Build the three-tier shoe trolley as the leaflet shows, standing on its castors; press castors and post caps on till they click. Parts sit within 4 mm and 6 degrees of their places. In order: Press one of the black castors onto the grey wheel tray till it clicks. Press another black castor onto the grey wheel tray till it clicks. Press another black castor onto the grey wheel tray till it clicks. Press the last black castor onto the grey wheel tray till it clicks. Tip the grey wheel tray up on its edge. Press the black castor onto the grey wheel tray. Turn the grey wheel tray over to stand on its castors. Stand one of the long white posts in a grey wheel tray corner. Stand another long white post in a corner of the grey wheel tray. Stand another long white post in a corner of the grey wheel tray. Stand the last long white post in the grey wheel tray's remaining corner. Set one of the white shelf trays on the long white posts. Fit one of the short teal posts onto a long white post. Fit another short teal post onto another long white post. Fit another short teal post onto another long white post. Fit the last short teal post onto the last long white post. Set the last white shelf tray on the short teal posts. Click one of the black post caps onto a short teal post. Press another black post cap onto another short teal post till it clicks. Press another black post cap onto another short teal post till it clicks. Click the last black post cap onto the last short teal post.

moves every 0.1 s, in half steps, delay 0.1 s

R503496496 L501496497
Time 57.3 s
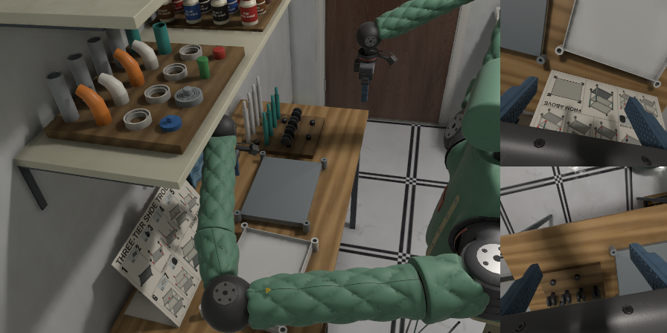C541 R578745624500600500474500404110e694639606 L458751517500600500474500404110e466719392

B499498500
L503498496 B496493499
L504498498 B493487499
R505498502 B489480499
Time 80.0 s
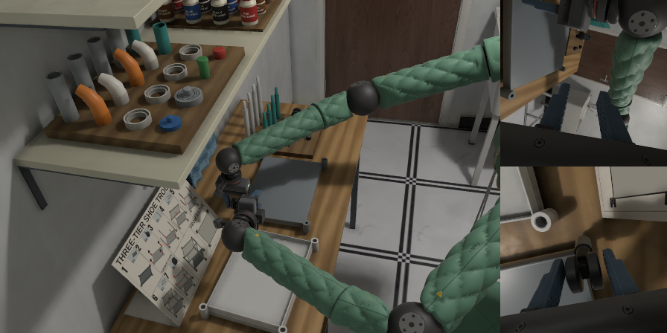C541 R455808551500600500404500529048e574731596 L478764516525528593507404527035e564741386

R505488501
R505474501
R506454503
R508434509500498500500
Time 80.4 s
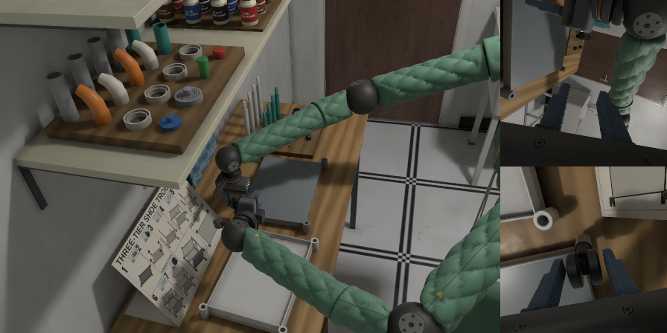C541 R455805551500600500404500529048e574731597 L478764516525528593507404527035e564741386

R516428523500490500500
R524432541500482500500
R535448568500474500500e508484560
R543464586499466498500e518490575
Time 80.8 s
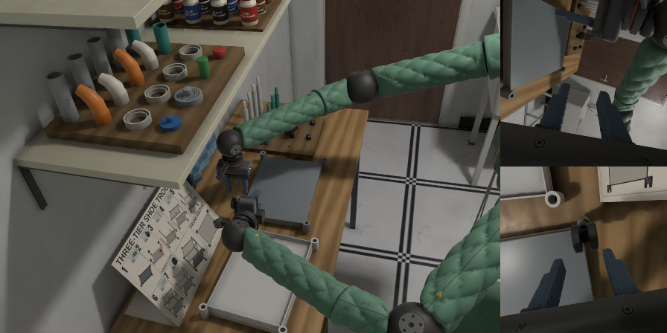C541 R458792557500600501402499520048e575728608 L478764516525528593507404527035e564741386

R550480601499462498500e528500583
R552492601499460498500e535508579
R553504603500460500500e538510577
R555510602500458500500e541512574
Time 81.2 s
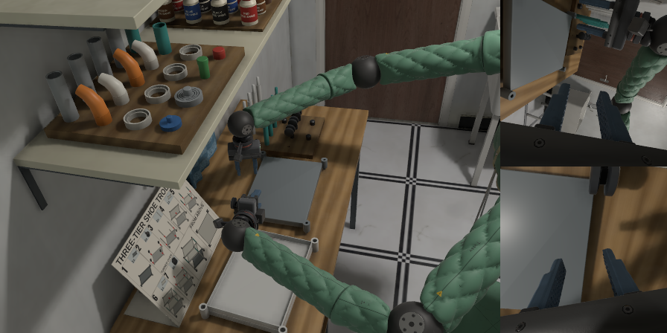C541 R468788577500600500400500493048e582727630 L478764517525528593507404527035e564741386

R555514602499458498500e542510568
R554512605499458498500e544506567
R553510603499460498500e542506561
R554512605500460500500e545504562
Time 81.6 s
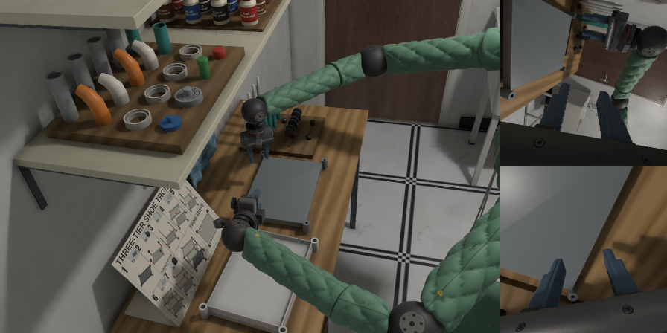C541 R479792598500600500407500464048e593728649 L478764516525528593507404527035e564741386

R552512602500460500500e544502555
R552512602500462500500e544502551
R551512600499462498500e543502547
R552512602499460498500e545500545
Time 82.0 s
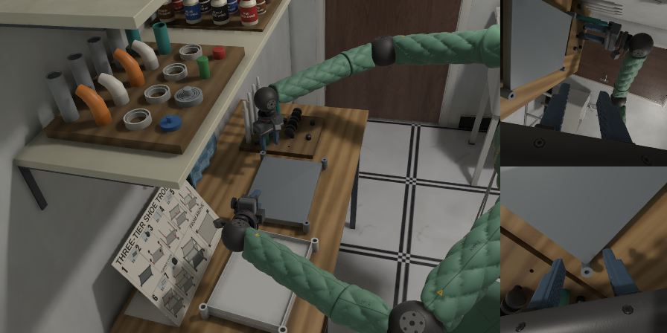C541 R489795619500600500421500439048e606727666 L478764516525528593507404527035e564741386

R553512603500460500500e547500544
R555512602500460500500e549498543
R555514602500460500500e546496540
R552512602500460500500
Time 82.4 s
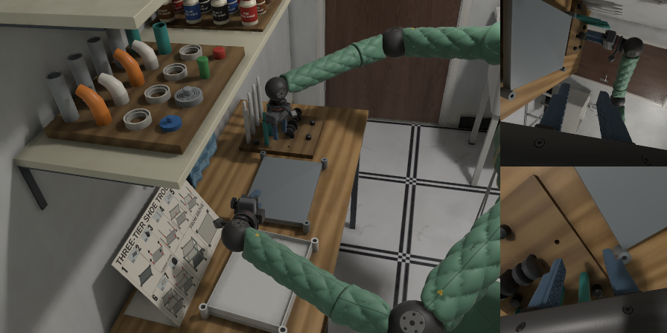C541 R500798641500600500442500418048e619726678 L478764516525528593507404527035e564741386

R548510595500462500500
R542508584500468500500
R534506566500476500500
R523504544502482499500
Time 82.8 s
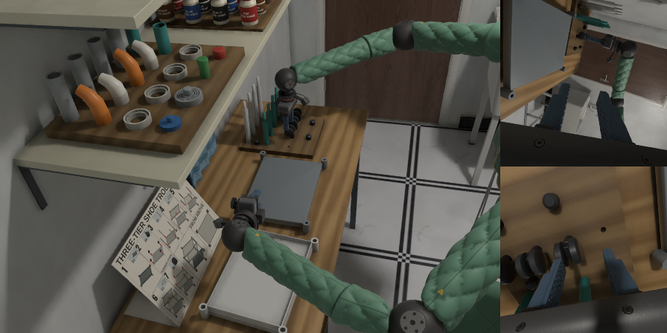C541 R509800659500600500465500406048e631725687 L478764516525528593507404527035e564742386

R514502520
R506498506500498500500
hold
hold
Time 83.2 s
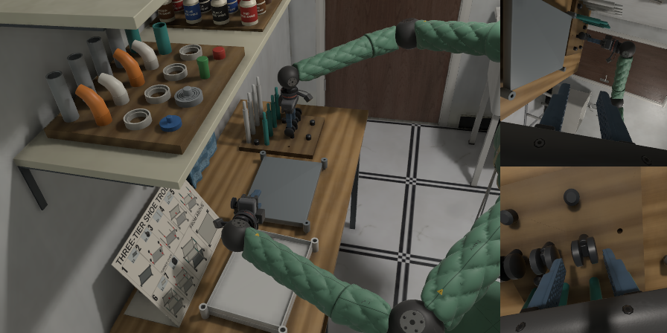C541 R511801663500600500470500404048e634725690 L478764517525528593507404527035e564742386

hold
hold
R501498497
hold
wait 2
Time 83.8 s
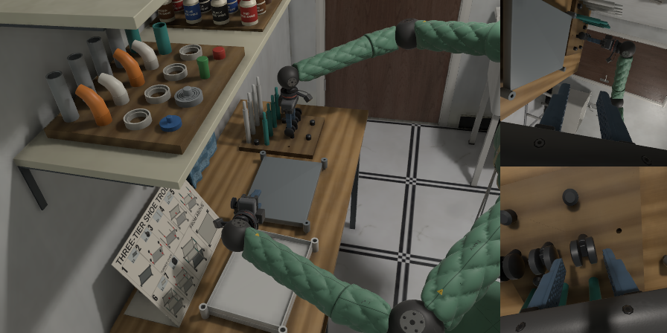C541 R511801663500600500470500405048e634725689 L478764517525528593507404527035e564742386

R503506501
R503518501
R503538501e477518481
R501550502
R500550500
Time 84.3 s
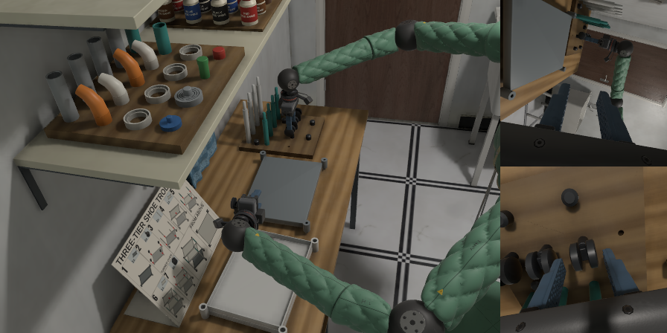C541 R511806663500600500470500405048e634726689 L478764516525528593507404527035e564742386

R502542499
R503526501
R503514501
R503502501
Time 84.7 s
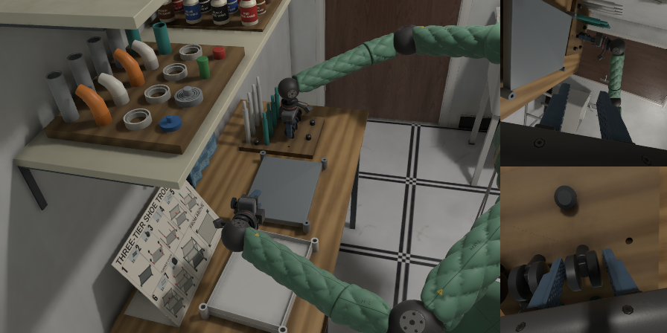C541 R511815663500600500470500405048e633730687 L478764517525528593507404527035e564742386

hold
R503496501500502500460
R503496501500502500460
R501496502500500500460
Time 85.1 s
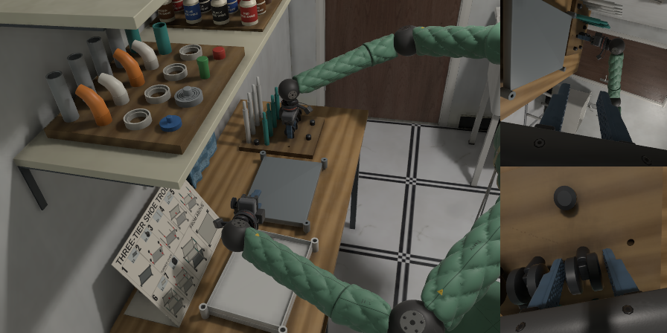C541 R511815663500600500470500405045e633730687 L478764516525528593507404527035e564742386

R501498502500500500490
R502496499500500500490
R502490499500500500490
R503480501
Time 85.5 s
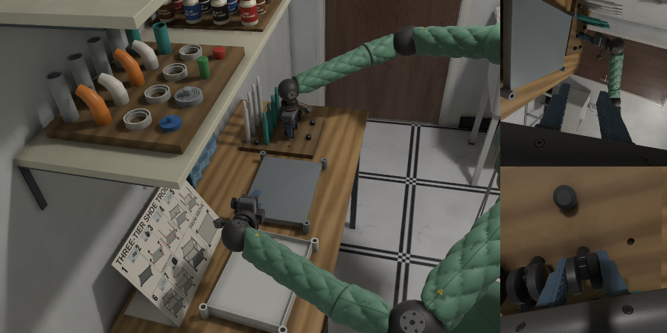C541 R511815663500600500469500405035e633730686 L478764516525528593507404527035e564742386

R503464501
R502450499
R500444496500506500500e486482496
R498448489500512500500e480484493
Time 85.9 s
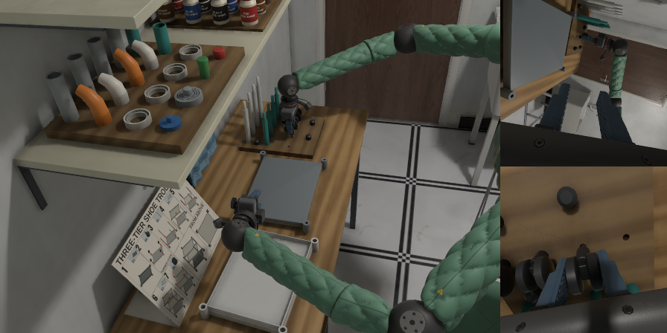C541 R511809663500600500470500405035e633728688 L478764517525528593507404527035e564742386

R493460481500520500500e476494486
R490474471500528500500e470504480
R487486466500534500500e467508475
R487490466500536500500e466512474
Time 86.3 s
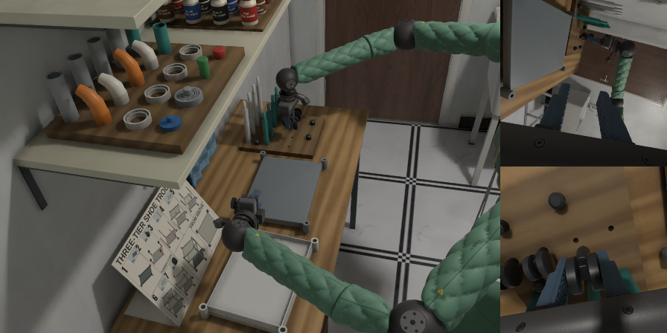C541 R509801659500600500456500410035e632725688 L478764516525528593507404527035e564742386

R486490464498538501500e466512474
R488492463498538501500
R486492464500538500500
R486492464500538500500
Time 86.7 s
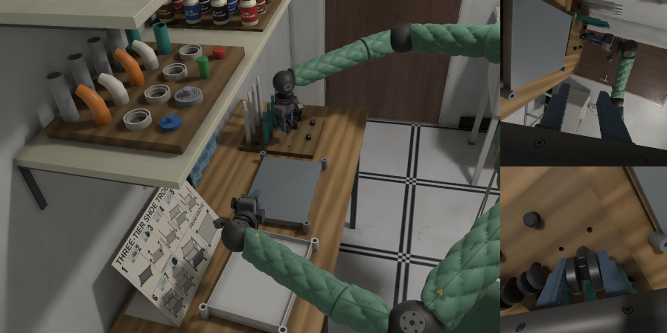C541 R506800652500600500434500425035e628726685 L478764516525528593507404527035e564742386

R487492466500536500500
R484492465500538500500
R480492470501538502500
R478494474501538502500e459508466
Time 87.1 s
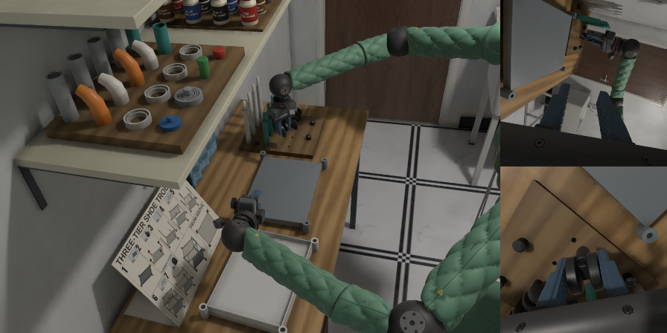C541 R502799644500600500416500446035e624728681 L478764516525528593507404527035e564742386

R474494478500538500500e457506462
R469496483500538500500e455508459
R465498483500538500500e452510454
R464498486501538502500
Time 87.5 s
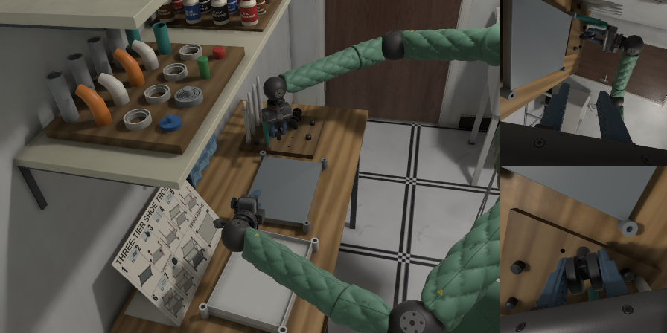C541 R496798639500600500404500471035e618729676 L478764516525528593507404527035e564741386

R464496486501538502500
R467496487501538502500
R465496483498538501500
R466496485498538501500
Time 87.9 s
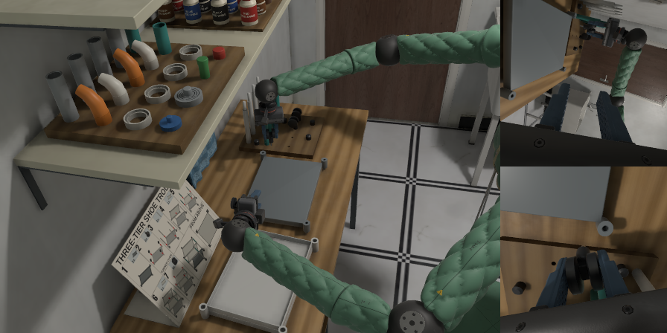C541 R488798636500600500400500498035e611730670 L478764516525528593507404527035e564741386

R470498488500534500500
R475496489501528502500
R484496493501520502500e465498465
R491496496501514502500
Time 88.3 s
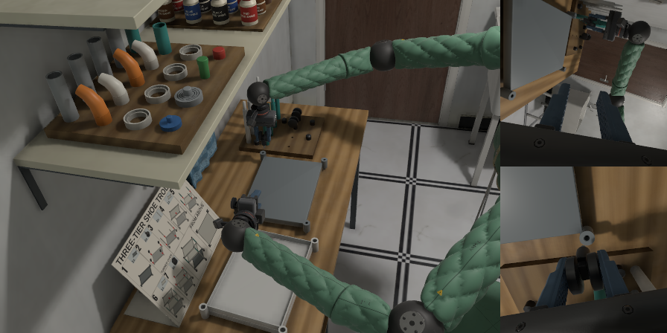C541 R481798633500600500403500523035e605731663 L478764516525528593507404527035e564741386

R497496499
hold
R503496501
hold
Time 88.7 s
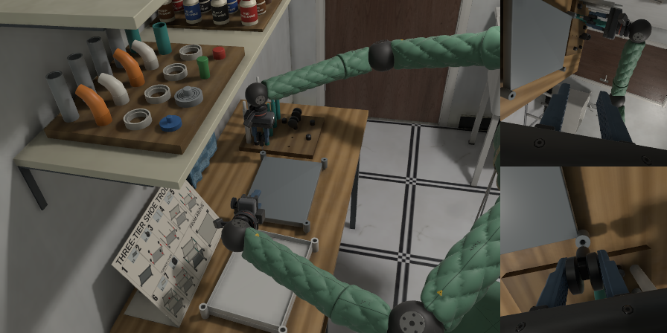C541 R480798632500600500404500529035e604730662 L478764516525528593507404527035e564741386

hold
R503502501
R504508502499500498500
R504516502
R504520502
R503520501
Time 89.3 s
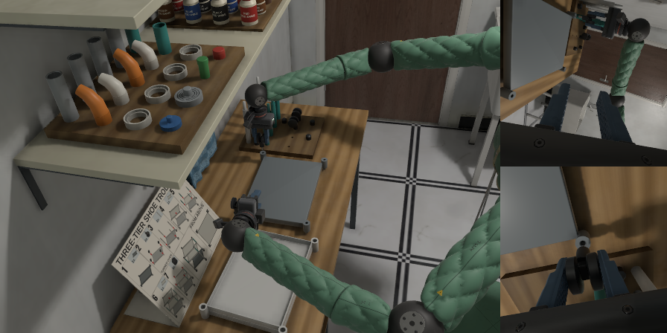C541 R480800633501600500404501529035e603731661 L478764516525528593507404527035e564741386

R503518501
R503518501
R503518501
R503518501
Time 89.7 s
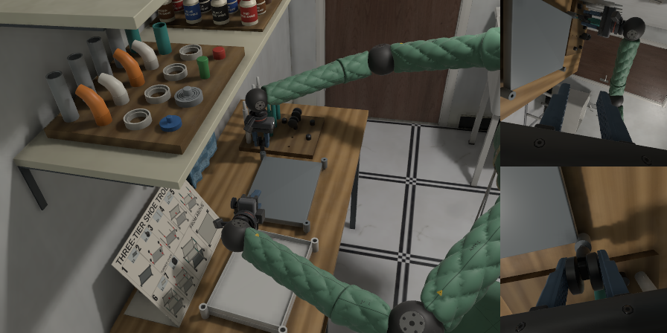C541 R480805633501600500404501529035e604733660 L478764516525528593507404527035e564741386

R503518501
R503518501
R503522501
R503526501
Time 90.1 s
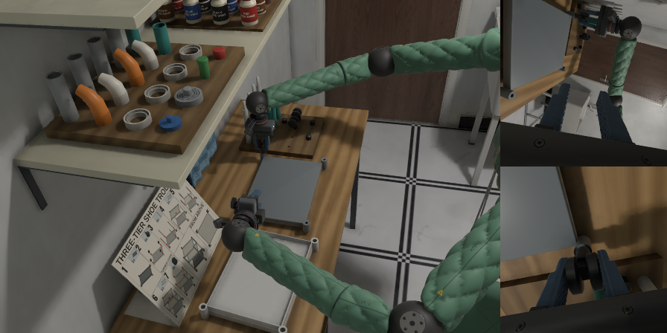C541 R480808633500600500404500529035e603735659 L478763516525528593507404527035e564741386

R503528501
hold
R504524502
R504514502
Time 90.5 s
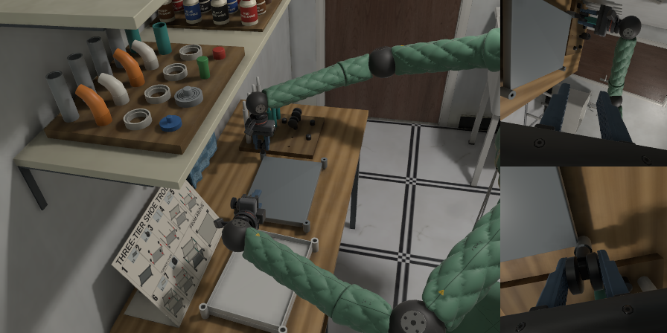C541 R480808633500600500404500529035e603735658 L478763516525528593507404527035e564742387

R504502502e488498488
R503500501
hold
hold
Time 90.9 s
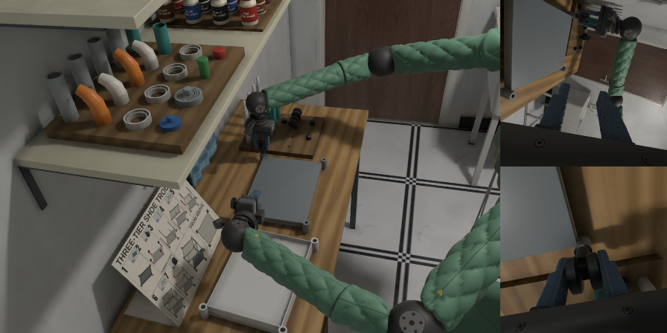C541 R479808633500600500404500528035e603735659 L477764517525528593507404527035e564742387

R507498500
hold
hold
hold
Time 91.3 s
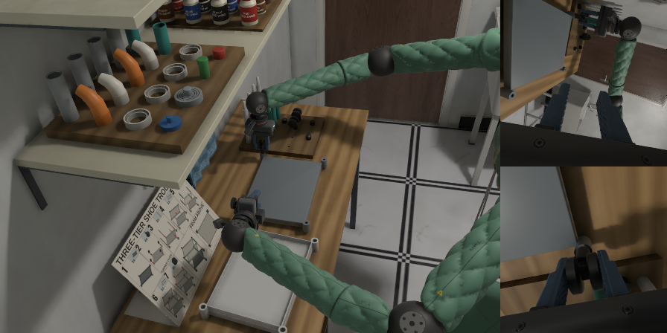C541 R480808633500600500404500529035e603735660 L478764516525528593507404527035e564742386

R503500501500500500513
hold
hold
R503498501
R503494501
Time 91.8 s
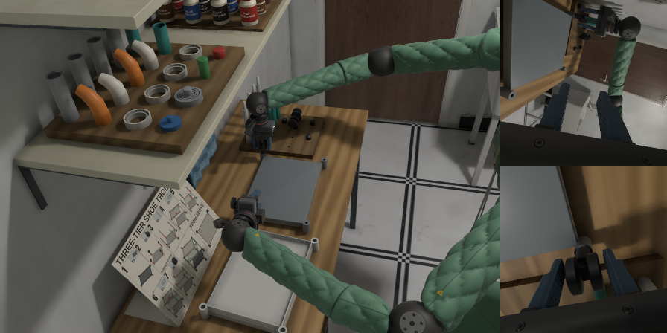C541 R480809633500600500404500529048e603735659 L478764516525528593507404527035e564742386

R503486501
R503474501
R503454501
R505438501500498500500
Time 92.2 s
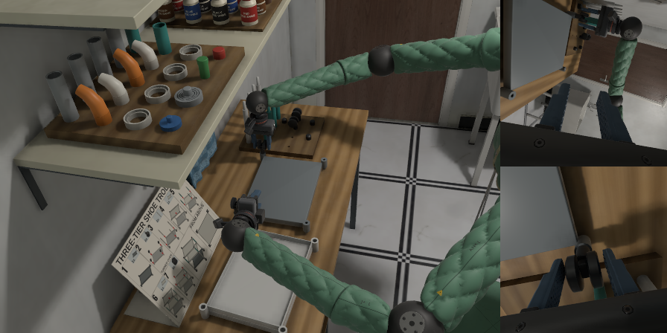C541 R480807633500600500404500529048e604734660 L478764516525528593507404527035e564741386

R511434507500492500500
R521442516500486500500
R531464521500476500500e507482517
R541480527499466498500
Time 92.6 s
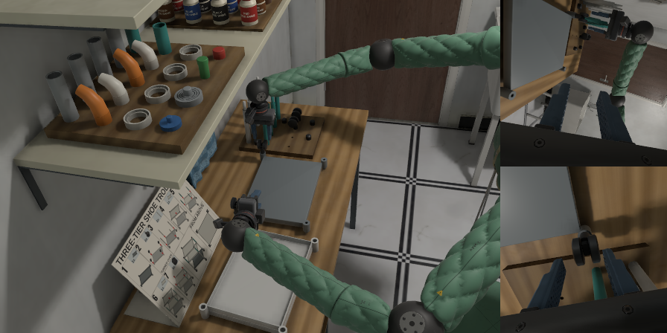C541 R481795634500600500403500524048e606730664 L478764516525528593507404527035e564741386

R547490533499462498500
R547496533497462499500
R546498531498460501500
R548498535500458500500
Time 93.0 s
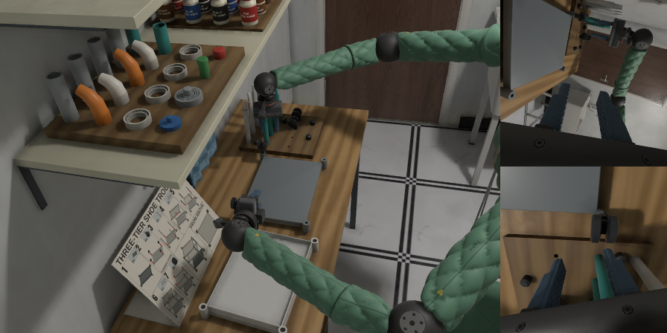C541 R490792640500600500400500498048e613727673 L478764516525528593507404527035e564741386

R547496533500460500500
R548498535500460500500
R546500536500460500500e524494521
R542502540499460498500e523490519
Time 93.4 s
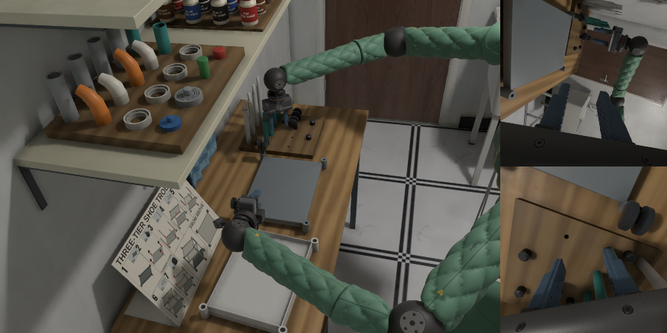C541 R499792646500600500405500469048e622727681 L478764516525528593507404527035e564742386

R533504541499460498500
R529510546500460500500
R525512548500460500500
R522514550500460500500
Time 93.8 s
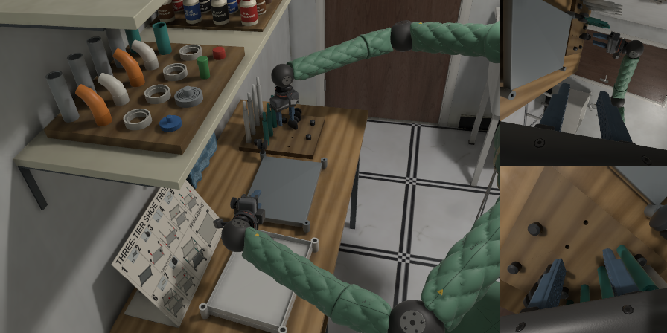C541 R506794655500600500418500443048e629725686 L478764516525528593507404527035e564742386

R522514550500460500500
R522514550500460500500
R522512550500460500500
R522512550500462500500
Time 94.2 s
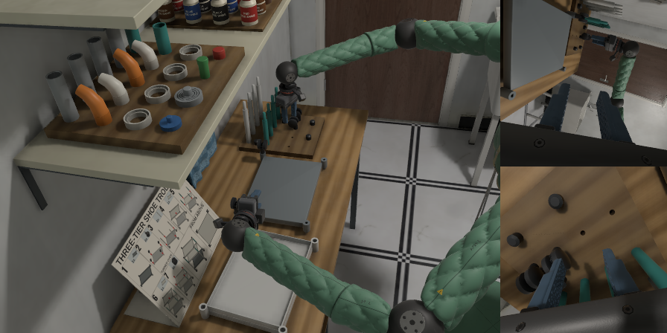C541 R510797665500600500438500421048e635724690 L478764517525528593507404527035e564742386

R521512548500462500500e504498502
R518512543498464501500
R516506535500472500500
R512506525500482500500
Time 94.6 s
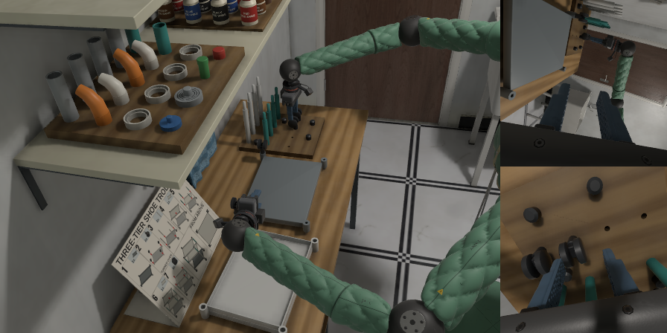C541 R514800675500600500462500407048e639723692 L478764517525528593507404527035e564742386

R506500510500490500500
hold
hold
R502498499
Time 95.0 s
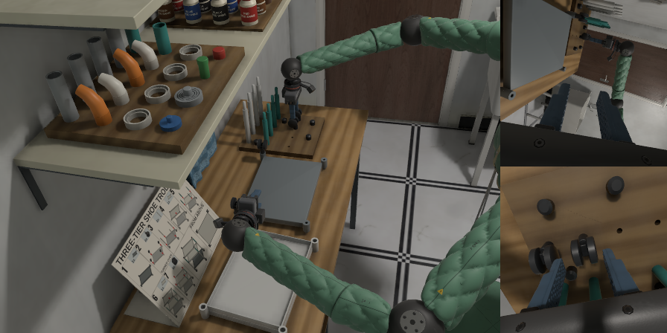C541 R516801679501600500471500404048e640723693 L478764517525528593507404527035e564742386

hold
R503506501
R503518501
R502538499
R502550499
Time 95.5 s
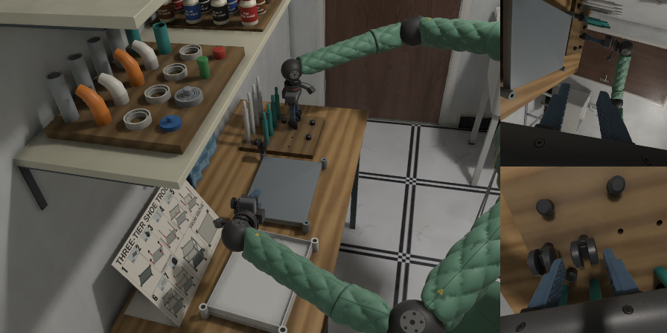C541 R516803679501600500471500404048e640724693 L478764517525528593507404527035e564742386

R502550499501500502500
R503540501
R503526501
R503512501e478508485
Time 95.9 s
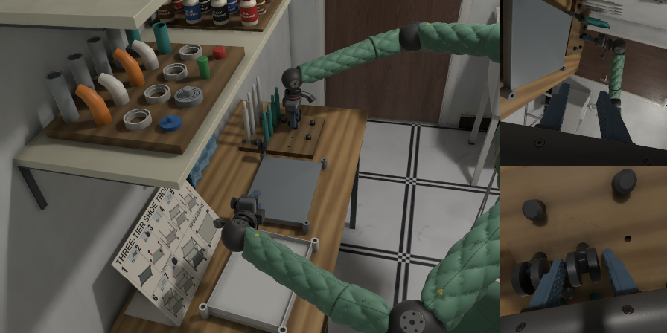C541 R515814678500600500471500404048e639729691 L478764517525528593507404527035e564742386

hold
hold
hold
R502498499500500500460
R502498499500500500460
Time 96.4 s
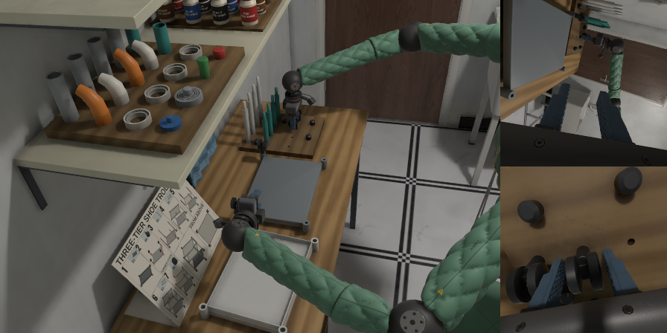C541 R515816679500600500471500404048e639729691 L478764517525528593507404527035e564742386

R503498501500500500460
R503496501500500500460
R503496501500500500490
R502496499500500500490
R502492499500500500490
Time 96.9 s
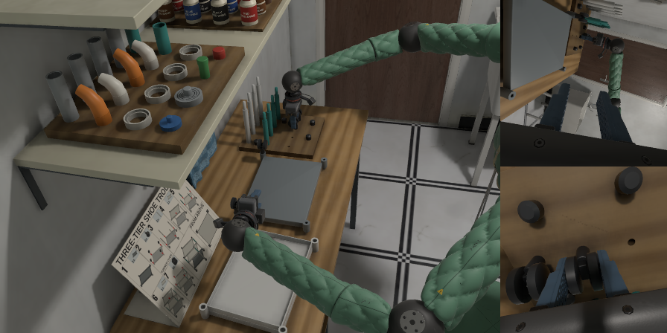C541 R516816679500600500471500404035e639729691 L478764517525528593507404527035e564742386

R502486499
R503472501
R503456501
R504446495500504500500
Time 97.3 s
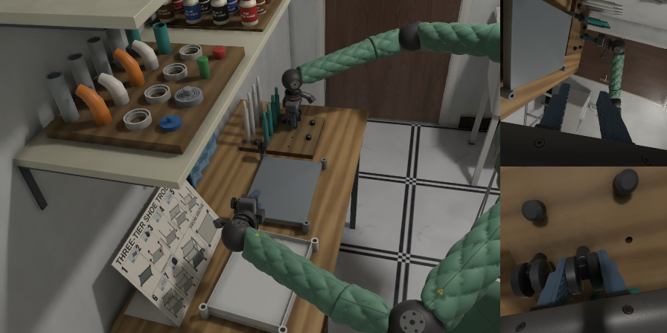C541 R516812679500600500471500404035e639728691 L478764517525528593507404527035e564742386

R506444487500508500500
R512456477500516500500
R516468463500524500500
R519484454500532500500e493502495
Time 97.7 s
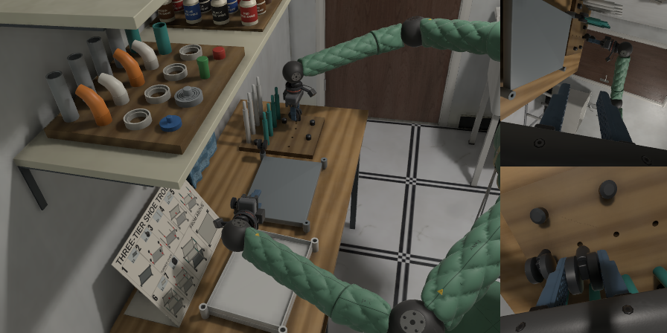C541 R517802675500600500463500407035e641725693 L478764517525528593507404527035e564742386

R521490448498536501500e493506495
R522494446498538501500e494508494
R524496446500538500500
R523494445500540500500
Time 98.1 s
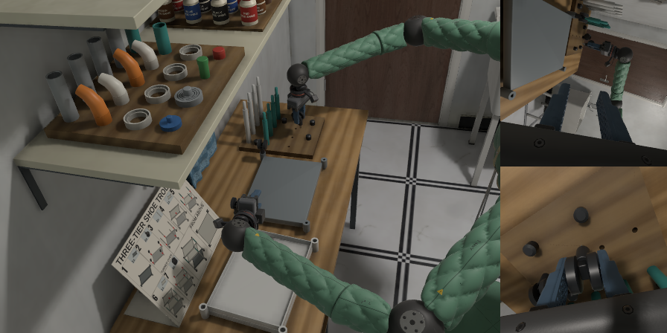C541 R521801664500600500440500420035e643725694 L478764517525528593507404527035e564742386

R523494445499538498500
R523494445499538498500
R523494445500538500500
R523494445500538500500
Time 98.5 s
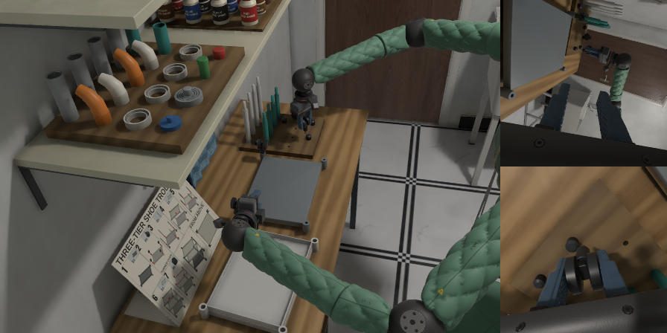C541 R525800653500600500420500440035e644727694 L478764517525528593507404527035e564742387

R522494446498538501500
R523494445498538501500
R523494445500540500500e486516487
R523494445500540500500e483514487
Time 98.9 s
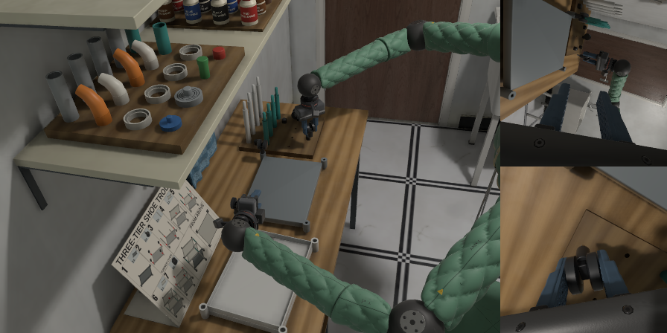C541 R530800642500600500407500464035e645729694 L478764516525528593507404527035e564742387

R522496446500538500500e483514487
R524496446500538500500
R524494446500538500500
R522494446500538500500
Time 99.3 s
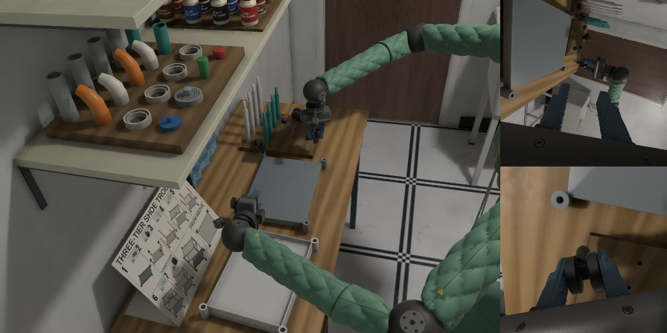C541 R534799630500600501400500492035e644731692 L478764516525528593507404527035e564742387

R522494443498538501500
R522496450499536498500
R522496455499532498500
R516494463500526500500
